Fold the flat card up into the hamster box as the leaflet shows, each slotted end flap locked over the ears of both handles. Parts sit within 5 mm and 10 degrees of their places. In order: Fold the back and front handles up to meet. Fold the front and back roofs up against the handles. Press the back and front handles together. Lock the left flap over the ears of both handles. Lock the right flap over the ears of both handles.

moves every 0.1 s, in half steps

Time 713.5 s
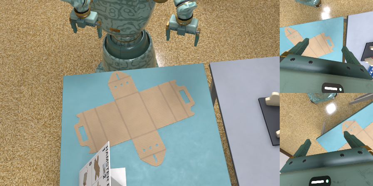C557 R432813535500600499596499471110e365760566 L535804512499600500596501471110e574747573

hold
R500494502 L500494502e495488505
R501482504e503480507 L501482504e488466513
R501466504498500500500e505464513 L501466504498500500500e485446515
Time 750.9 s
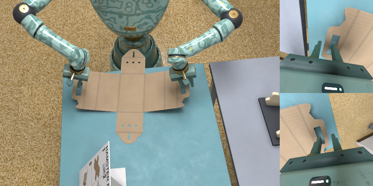C557 R413851491474596501404474504032e371771528 L543852487527596498404527502033e588787528

R490486503497500452500 L510484501483494549500
R490482501497500446503 L512482503481492553503
R488484495497500444500 L514484507481492555500
R485486491497500442503 L515486511481494557503
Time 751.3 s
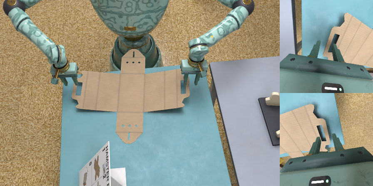C557 R410847490517599500401517504041e357775543 L546848488485597483402484494042e603786546

R487488489497500442500 L513488515479494557500
R489492485497500444503 L509492520479492555503
R491496478497500444500 L505496524481492557500
R493498476497500446500 L505498522481492553500
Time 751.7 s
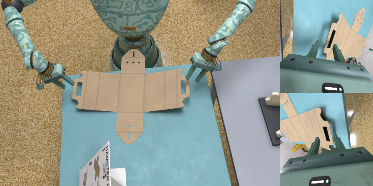C557 R408846486555584499416555503044e351781552 L547846492450580468417445495045e613781565

R495500484498500466500 L507498510488494533500
L504500502495498512500e503502514
R502500500498502498500 Le500512508
Le498520508
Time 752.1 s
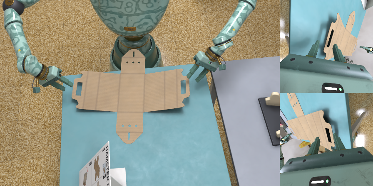C557 R408846485563578497423563503044e351784553 L548846493443573463422437496045e615779571

R500498500500500500500 L498498502
Le498518508
Le497526510
R500500502 Le497530514
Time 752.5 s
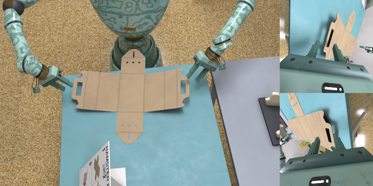C557 R408846485563578498422563503044e351784553 L548846493443573464422437496045e614784573

Le495532512
L498500500e493538514
Le489548517
L498500500e483558519
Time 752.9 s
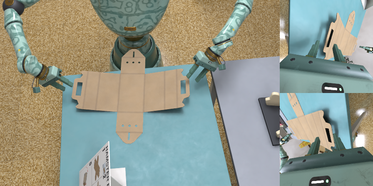C557 R408846485563578498422563503044e351784553 L548846493443573463422437496045e613792576

Le477564519
Le471570520
R500500500500500500503 L500500500500500500503e465574518
R500500492499500484500 L496500506495498516500e456580538
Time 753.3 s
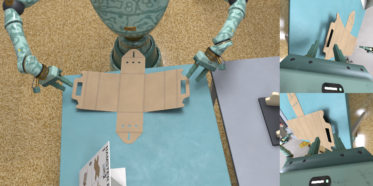C557 R408846485563578498422563503044e351784553 L548846493443573463423437495048e606807580

R501502482498500462505 L495502516486496539500
R501504480498500454500 L499504520484494545500e452564571
R499502482496500462500 L501502516486494537500
R499500488497502474500 L499502510489496527500
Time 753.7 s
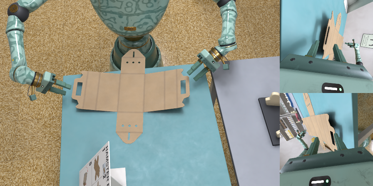C557 R408847481582557497443582502049e355791551 L548847497427551454443418500048e596821593

R500500494499502486500 L498500506495498514503
R500500498500500494500
hold
hold
L500500500
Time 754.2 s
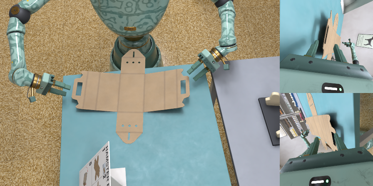C557 R408847480586551497449586502049e356793550 L548847497424545452448415502051e594823595

hold
hold
R510502499499500488540 L494496500
R522504499499500476540 L486494501
R538510498499500476540 L468506502
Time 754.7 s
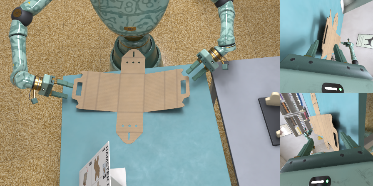C557 R410848480590544497456590502089e358796549 L547847497425545452448415501051e594823595

R550514497499500482500 L450520503
R560516499499500484500 L440528503
R560512497499500488497 L440528503500500500495
R544500500500500500500 L460510502
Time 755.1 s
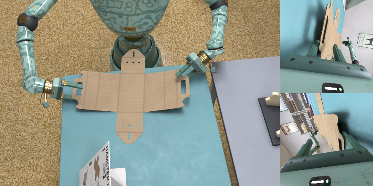C557 R423851479595532497468595501098e363802547 L533853497424545453448415501046e588828594

R520490501501500512465 L484492503498500500485
R504486502501500518500 L496486502
R500490500501500518460 L498486502500500500497
R498496500501502520500 L496482500
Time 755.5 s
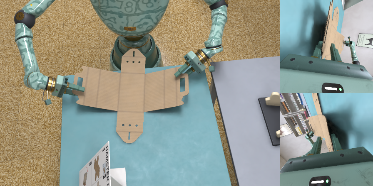C557 R425849479590544497456590502028e360798547 L532850498424545452448415502028e588828594

R496498500501502520475 L494482500500500500480
R496498502501500514500 L498490502
L504502502
R500498500500500502497
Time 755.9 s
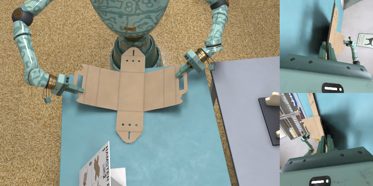C557 R424849479586551497449586502002e359795547 L532849498424545452448415502006e589827594

hold
R498498500500498500506
L500500500500500500495
R500500502498500500494 L500500500
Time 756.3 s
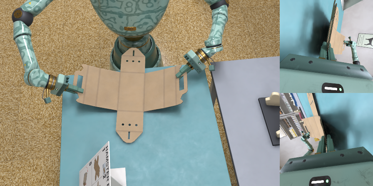C557 R424848479586551497449586502006e359795547 L532849497424545452448414502002e589828594

hold
R500498500500500500500
hold
R500500500
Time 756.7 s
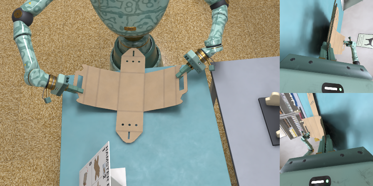C557 R424848479586551497449586502001e359795547 L532849497424545452448414502002e589828594

hold
hold
hold
R500508500501500518500 L500506500499500482500
R502516500502500534500 L500514500498502466500
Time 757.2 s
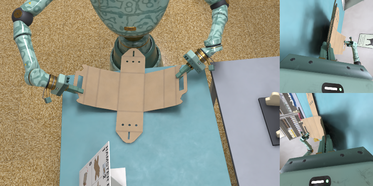C557 R424849479583555497445583502001e359794547 L532849498427549452444417502002e590827594

R504518500502500536500 L498516500498502466500
R506520500502500532500 L494520500498502468500
R512520499502500530500 L488518501498502470500
R516514501501500528500 L482512501499502472500e489512479
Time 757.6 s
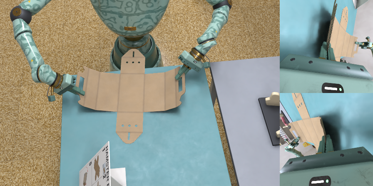C557 R425853479569572497428569503001e359789543 L532853497439563452427431502002e592826590

R522496501501500528500e511466473 L478496501499502474500
R526476501501500526500 L474474501499502476500
R534450498501500518500 L466450502499500482500
R544432498501500510500 L456432502499502490500
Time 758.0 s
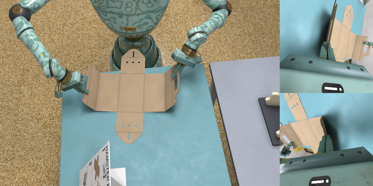C557 R430848479552585498415553503001e361781538 L526848498454574451415448502002e591827582

R562424499501500514500 L438424503499502488500e481500409
R578426498501500522500 L420426504499502480500e453504378
R592436495502498530500 L408438505499502472500e424500354
R600450495502498534500 L400450503498502468500e400488345
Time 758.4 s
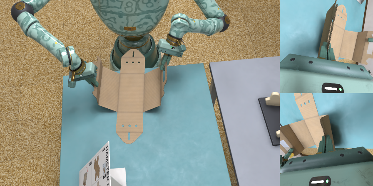C557 R442834479540591498409540504001e372770528 L514834498464580451408460502002e583826556

R602468495502500536500 L394466504498502466500e386468350
R604482496502500538500 L390480504498504462500e390428350
R598498497502500538500 L398494501498504462500e403392363
R588512497502500534500 L412508503498504466500e408384391
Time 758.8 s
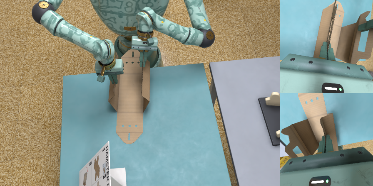C557 R466828478509600499400509504002e400759516 L489828499491586451400491502002e560810523

R562528499501500520500 L442524503499502480500e437438447
R536540500 L466538502e469492490
R516546501 L484544501
R504540502 L496540500
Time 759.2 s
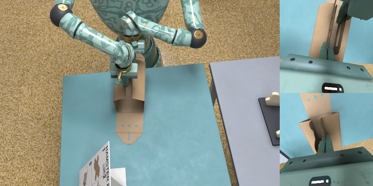C557 R475833477500600500400500503001e414762513 L481833499500587450400501503002e551803517

R488504503 L512516501
R472468503500500500540 L528490501
R464464504500502500540 L532482500
R466476504500502500540 L528488501
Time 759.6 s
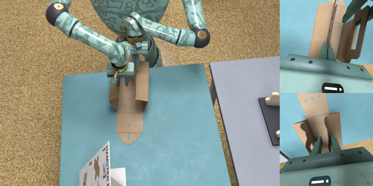C557 R470831478500600500400500504041e409759514 L485834499499587450400500503002e556804518

R478488501500500500540 L516496501
R492496500500500500540
R500500502500500500529
hold
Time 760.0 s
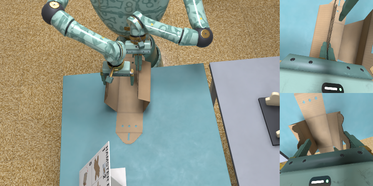C557 R467830478500600500400500504110e406758514 L487834499499587450400500503002e558803518

hold
hold
R496530500500500504500 L498500500
R494552502500500500500 L496500500
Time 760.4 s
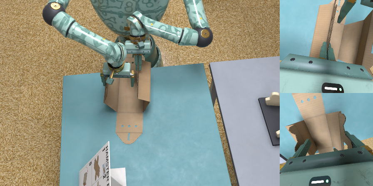C557 R467832478499600500400499504110e407759514 L487834499499587450400501503002e558803518

R504524502500500464500
R514476501498500424500
R524450501495500404500
R536448500495500406500
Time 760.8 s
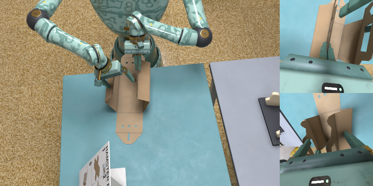C557 R471829478550587498413550503110e387772519 L487834499499587450400501503002e558803518

R556464497497500438500 L494504502
R568486494 L488506503
R556516497502500530500 L488504503
R524538499504500574482 L490502503
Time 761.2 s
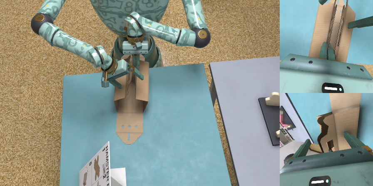C557 R482829477550586499414550503110e390777519 L484834499499587450400501503002e556803518

R494548500503500594500 L496504502
R474548501503502592460
R476526499501502556474
R488508501499500522500
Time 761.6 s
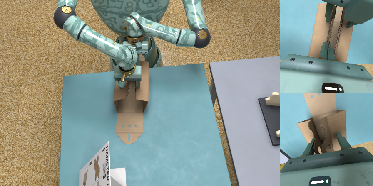C557 R479837477501600500400501504066e417764513 L485835499499587450400500503002e555803518

hold
R498500500 L498500502500500500538
hold
hold
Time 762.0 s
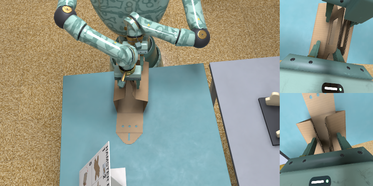C557 R478837477500600500400500504066e418763513 L484835499499587450400501503040e555803518

hold
L498492500
L498454500e501444474
R500504500500500500460 L500412500e500396458
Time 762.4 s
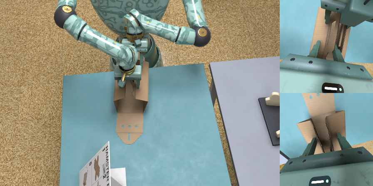C557 R478836477500600500400500504066e418763513 L484828499499587450400500503040e555798515

R500504500500500500460 L506400502e502390466
R500506500500500500460 L516406505e513404479
R500514502500500500482 L544432508
R500520502 L573462508
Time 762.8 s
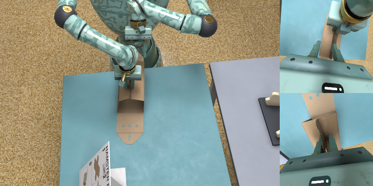C557 R479837477500600500400500503018e418763513 L491811500499586450400500503040e559779511

R500524502 L582484504
R498522502500500498481 L572502502
R496518502 L544504500
hold
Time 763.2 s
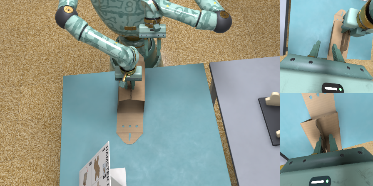C557 R479838477499600500400499503019e419764513 L503811501498587450400500503040e574779517

hold
hold
L500500500
hold
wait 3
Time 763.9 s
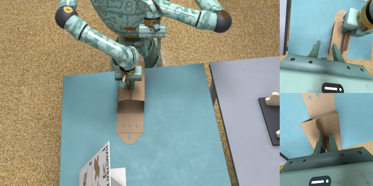C557 R479838477499600500400499503019e419764513 L503811501499587450400501503040e574779517

hold
hold
hold
R498516502500502498500
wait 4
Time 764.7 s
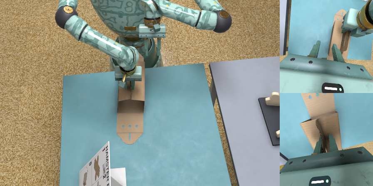C557 R479838477499600500400499503019e419764513 L503811501499587450400501503040e574779517

hold
hold
hold
hold
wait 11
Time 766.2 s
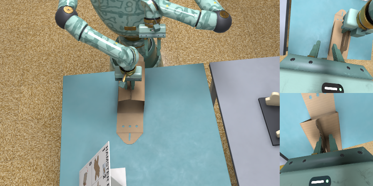C557 R479838477499600500400499503018e419764513 L503811501499587450400501503040e574779517

hold
hold
hold
hold
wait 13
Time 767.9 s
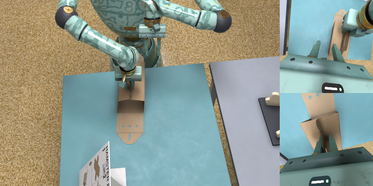C557 R479838477499600500400499503018e419764513 L503811501499587450400501503040e574779517

hold
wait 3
L500500498e500512500
Le500512500
hold
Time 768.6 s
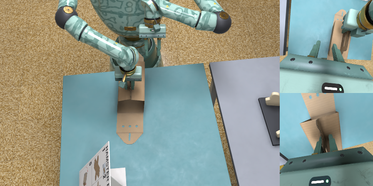C557 R479838477499600500400499503017e419764513 L503811501499587450400500503040e574780517

L498500498
hold
hold
hold
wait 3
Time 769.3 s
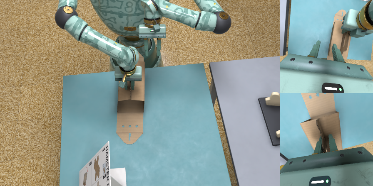C557 R479838477499600500400499503017e419764513 L503811501499587450400501503040e573780517

hold
hold
hold
hold
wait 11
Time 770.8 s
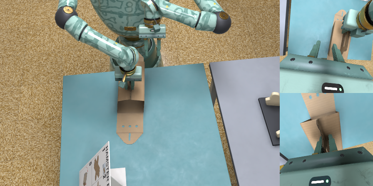C557 R479838477499600500400499503016e419764513 L503811501499587450400501503040e573780517

hold
hold
hold
hold
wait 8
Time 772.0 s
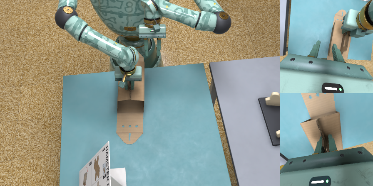C557 R479838477499600500400499503015e418764513 L503811500499587450400501503040e573780517

hold
hold
hold
hold
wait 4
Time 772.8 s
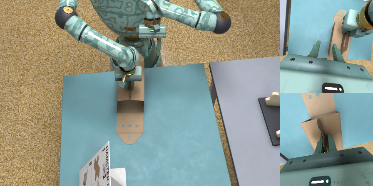C557 R479838477499600500400499503009e418764513 L503811500499587450400501503040e573780517

hold
hold
hold
R494490502500512500500 L526500495511488509500
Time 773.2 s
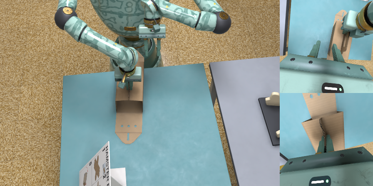C557 R479839477500600500400500503003e418765513 L503811500499587450400501503040e573780517

R490474505500524500500 L553504487521474519496
R486460505500540500500 L581510482530464528500
R480454507500554500500 L593514479534456532497
R476448509500560500500 L597520477536452534500
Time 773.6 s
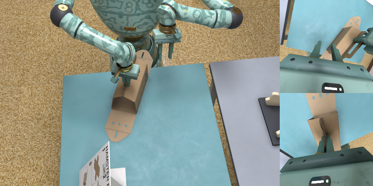C557 R475831478500600499405500531004e413760514 L519813497492594468404483476033e590785529

R477448513500560500500 L593526475538452534497
R479454515502560500500 L589536477538452536500e556518577
R481464517502558500500 L583546480536454534497
R483478519500558502500 L577558480538452534500
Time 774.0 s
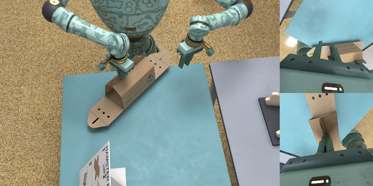C557 R471822481501600500429501570003e407755515 L538821491473596489426473438027e603788546

R485492519500558502500 L565568481536452534500
R487498521500560500500 L553580483536452534500
R489500523502560500500 L541586488536454534495
R491500524502560500500 L528594493538454534500
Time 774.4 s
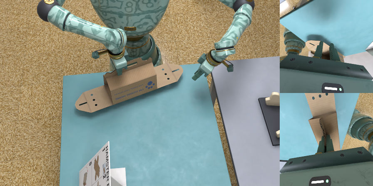C557 R468821485500600499461501592003e402755516 L550835488453588501457478413022e606793554

R495500524500558500500 L516596495536454532500
R497500520500546500500 L506588498532458528500
R499500514500534500500 L496574498525466525500
R500500508500518500500 L478556501515480513500
